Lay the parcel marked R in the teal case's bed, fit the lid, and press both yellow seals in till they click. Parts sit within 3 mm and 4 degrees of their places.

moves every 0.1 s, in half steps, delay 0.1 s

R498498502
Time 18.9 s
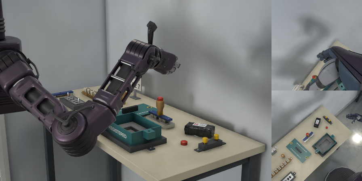C516 R518557553485502599589544513081t513490603i518589604m503590605r489590602l476588586e462589474

B501503502
B504512507
R499500504 B508525513
B512537519
B515547525
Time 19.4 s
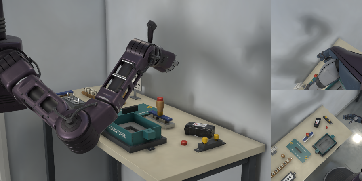C516 R517557567482501598589544516081t513490603i518589604m503590605r489590602l476588586e464589486

B518555530
B519559532
B519562534
B519563534
B518559532
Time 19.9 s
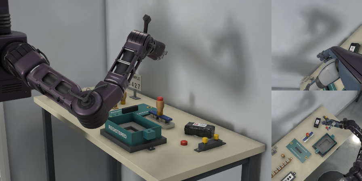C516 R509557617470502595586544526081t513490603i518589604m503590605r489590602l476588586e467589529

B516553528
B514544524
B511535519
B507523513
B504511506
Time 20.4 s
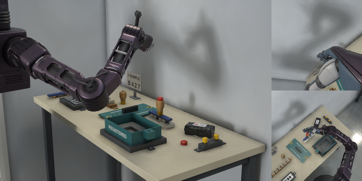C516 R501557650463502593584544533081t513490603i518589604m503590605r489590602l476588586e465589559

hold
hold
hold
hold
hold
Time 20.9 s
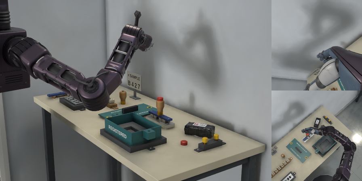C516 R501557650462501593584544533081t513490603i518589604m503590605r489590602l476588586e465589560

hold
hold
hold
hold
Ri501500500r500487501l500496502
Ri502500500m501500500r500463494l502476506
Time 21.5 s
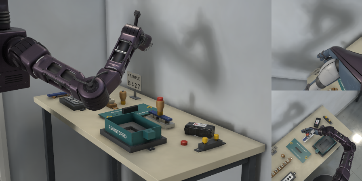C516 R501557650462501593584544533081t513490603i518589604m503590605r489587603l476587586e465589560

Rm502500500r502448471l505451493
Rr502460456l506451469
Rr502484464l504473462
Rr501497484l501494472
Rl500500491
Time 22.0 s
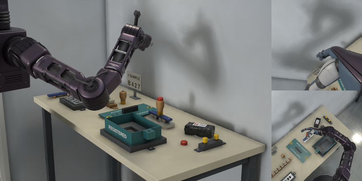C516 R501557650462501593584544533081t513489603i520589604m505590605r492534559l482533554e465589560

Rr500500496l500500496
R498500502500500498500r500500496
R503504504497498494500r500500498
R511510506496498489500r500500499e502498502
R520518509493496481500e505494503
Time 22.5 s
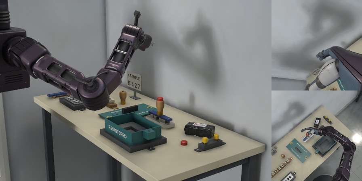C516 R502558650462504592585541533081t513489603i520589604m505590605r492534556l482533551e465589560

R528528509489494471500e505494503
R534536510486492464500e507492507
R542546509483492458500e507490507
R548554506478490453500e510488508
R553562503473488448500e510488510
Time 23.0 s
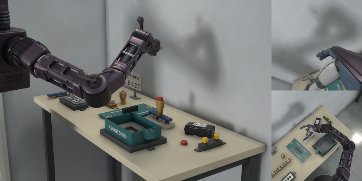C516 R511569652461528587592518535081t513489603i520589604m505590605r492534555l482533550e467587562

R560570498470488442500e510486510
R565578491467486439500e510484510
R568582480462484435500e510482508
R570586470456482435500e510482508
R570584457452480435500e510482508
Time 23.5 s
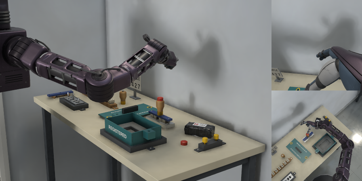C516 R528590648476570567586484548081t513489603i520589604m505590605r492534555l482533550e470583565

R568582448450480436500e509482507
R567576440449478438500e507482505
R563570432449478442500e509480505
R559558429451478450500e507482505
R554550428451478454500e505486505
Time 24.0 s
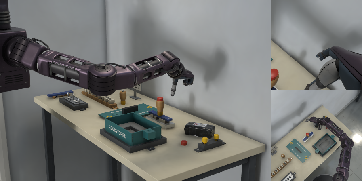C516 R546609631508595529564472572081t513489603i520589604m505590605r492534555l482533550e472579566

R547540431454480459500e505490505
R540532436460482466500e503490504
R531522444465486474500e502490502
R523514455472488480500e500494502
R515508469481492485500e504492501
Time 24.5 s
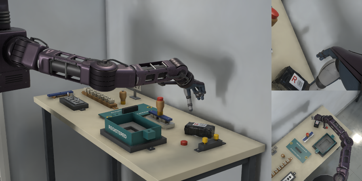C516 R556617614531595501546484588081t513489603i520589604m505590605r492534555l482533550e473576567

R505504485490496492500e500496498
hold
R498498500498500500500
hold
hold
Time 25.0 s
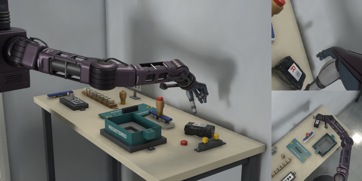C516 R558617612534594497544487589081t513489603i520589604m505590605r492534555l482533550e473576567

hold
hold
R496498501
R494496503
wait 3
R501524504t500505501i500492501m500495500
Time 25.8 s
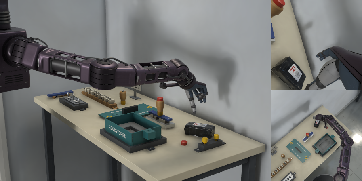C516 R557617612534594497544487589081t513489603i520589604m505590605r492534555l482533550e473576567

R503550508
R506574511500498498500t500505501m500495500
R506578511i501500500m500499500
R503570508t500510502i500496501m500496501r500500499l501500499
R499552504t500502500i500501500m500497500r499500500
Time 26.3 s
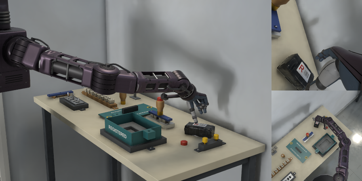C516 R559632614535594497543487589075t513496605i520581605m505584605r492534555l482533550e474583573

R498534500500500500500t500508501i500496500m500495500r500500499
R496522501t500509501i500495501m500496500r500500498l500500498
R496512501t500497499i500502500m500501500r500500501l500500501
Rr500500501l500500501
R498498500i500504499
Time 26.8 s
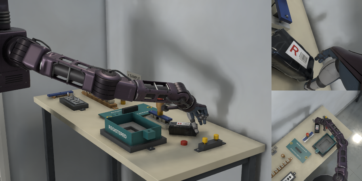C516 R559639614535594497543487589065t513502605i520579606m505580606r492534555l482532550e474586575

hold
hold
R498474500t500501500i500499500m500499500
R492452501500498500500t500501500
R462444505500486500500
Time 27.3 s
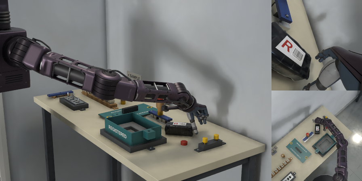C516 R559636614535594497543487589071t513498604i520581605m505581605r492534555l482533550e474584574

R431454510500474500500
R409480512500466500500
R409508512500466500500
R435534509500474500500
R468542505502486502500
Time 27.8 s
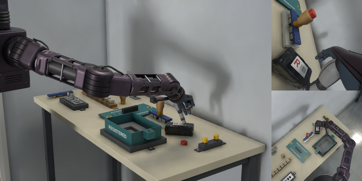C516 R542631617535593505522487597070t513498604i520580605m505581605r492534555l482533550e468581559

R490540504
R496530503
R498514500e501502504
Re502496502
hold
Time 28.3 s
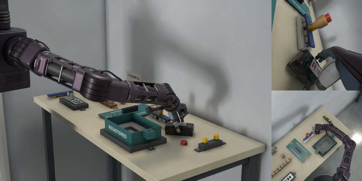C516 R540639618534594507518486597070t513498604i520580605m505581605r492534555l482533550e468583560

hold
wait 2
Rt500506500i500496500m500495500
hold
Rt500506500i500496500m500495500
Rt500505500i500496500m500495500
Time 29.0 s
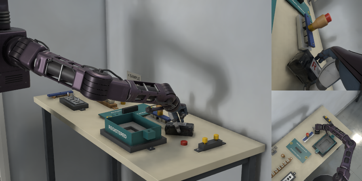C516 R540639617534594507518486597061t513503604i520577605m505576605r492534555l482533550e468583560

Rt500505500i500496500m500495500
Rt500505500i500496500m500495500
Rt499500500i500496500m500498500
Ri500495500m500500499
Rt500506500i500499500m500497499
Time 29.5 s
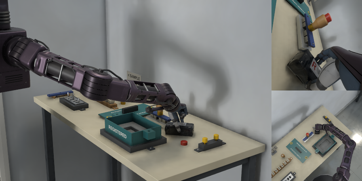C516 R540639617534594507518486597054t512505604i520571605m505572605r492534555l482533550e468583560

Rt501514499i500497500m500495499r500500498l500500498
R498496500t502519499i499495500m500493500l501500498
R498482500t502516499i499494500r500500497
R496464501t501516499i499492500m500491499l501500498
R490438500500506498500t500515498m500490498r500500498
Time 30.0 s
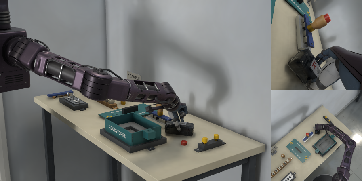C516 R540636617534594507518486597051t513509605i520572606m505572606r492534553l483533548e467581559

R480424499500512498500r500500498l500500498
R458422493500524500500
R433436487500532502500t500516498m500492499r500500498l500500498
R416450482500538500500
R409464481500538500500r500500498l500501498
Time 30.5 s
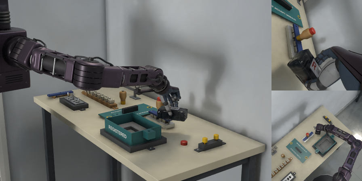C516 R529620615535594499538487592051t513508605i520571606m505571605r492533550l482533545e460569547

R407478482500540500500
R407488482502540502500
R407496482502540502500r500501499l500501499
R410506483500538502500
R416518484500538500500
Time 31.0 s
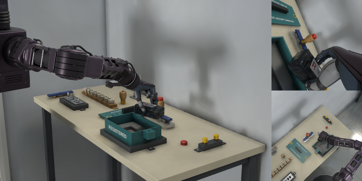C516 R506617609533594488566487574051t513508605i520571606m505571605r492534548l482534543e450560538

R429528486500536500500
R448536491500528500500r499501499l500501500
R469540495500520502500
R486528498
R494512501
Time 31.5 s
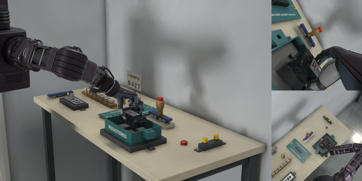C516 R495625607530594481580486558051t513508605i520571606m505571605r491535547l482535543e451562539

hold
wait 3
R500498502500502500500
R502500502
hold
hold
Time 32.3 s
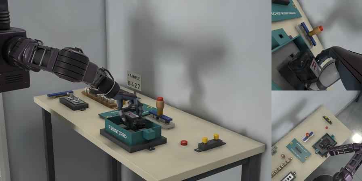C516 R495626607529594481581487558051t513508605i520571606m505571605r491535547l482535543e452562539

hold
R498518500500498498500
R498536498499498496500
R498542498
R498536498
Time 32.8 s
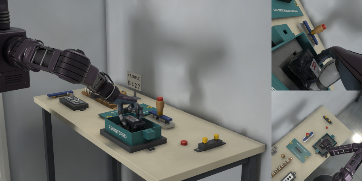C516 R495631606531593481580485558051t513508605i520571606m505571605r491535547l482535543e453564540

R498526500
R498520502
R498510502
hold
hold
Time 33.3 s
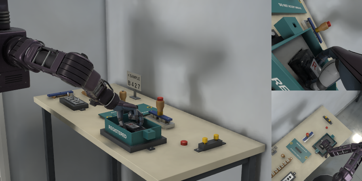C516 R495636606531593481580485558051t512508605i520572606m505572606r491535547l482535543e454566541

Rt500508500i500496500m500495500
Rt500499500i500499500m500499500
R498498500t500498500i500502500m500502500
R498492500t500496500i500504500m500504500
R498476500i500504500m500504500
R499462504500496500500t500496500i500502500m500502500r500500501l500500501
R498458513498486500500t500498500r500500503l500498502
R498462525498474500500r500499503l501497503
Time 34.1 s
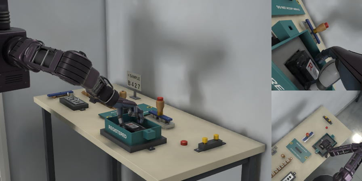C516 R495631606531593482579486560060t512503605i520576606m505576606r491535548l481535544e452563540

R499470539498466500500r500499506l500499503
R496480549498462500500l500500503
R496486560498460500500l501500503
R497488563498460500500r500500502
R495488566498460502500
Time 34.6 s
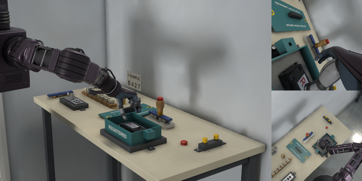C516 R494625617535593490558487581061t512502605i520576606m505576606r491534554l482533548e454564541

R495490566498458502500l500500501
R495492568498460502500l500500501
R495494568498460500500
R495494568498460500500
R495494568500460500500e531518539
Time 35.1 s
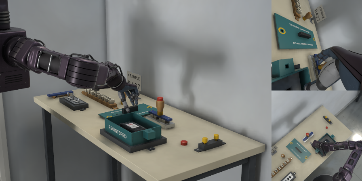C516 R494623634535594500527490596061t512502605i520576606m505576606r491534555l482533550e461571548

R496496570500460500500e532520545
R496496570498460500500
R494500570498460502500
R495500568498460502500
R495502566498460500500
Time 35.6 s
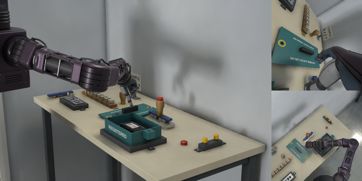C516 R493622651532594511493491599061t512502605i520576606m505576606r491534555l482533550e469577561

R495502566498458500500
R495504566498458500500
R497506563498460500500
R498510559498460500500
R497512553498460500500
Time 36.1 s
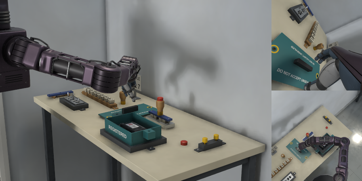C516 R493624668526595519459492591061t512502605i520576606m505576606r491534555l482533550e476581577

R495516541498464500500
R497518527500472500500
R496514513500484500500
hold
hold
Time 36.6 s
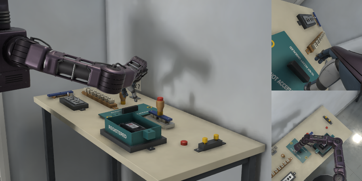C516 R492627676519595524439493579061t512502605i520576606m505576606r491534555l482533550e477585587

hold
hold
hold
R498498498
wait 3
R498522498t500511500i500490500m500488500
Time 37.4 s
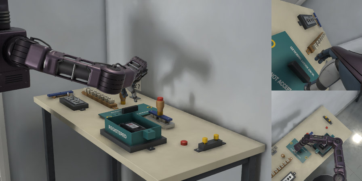C516 R492627675520595524439493579061t512502605i520576606m505576606r491534555l482533550e477585586

R496544499t500512500
R496554499t500511500i500491500m500488500e496516503
R496546501t500508500i500495500
R498534500t500503500i500494500m500496500
R498524500t500503500
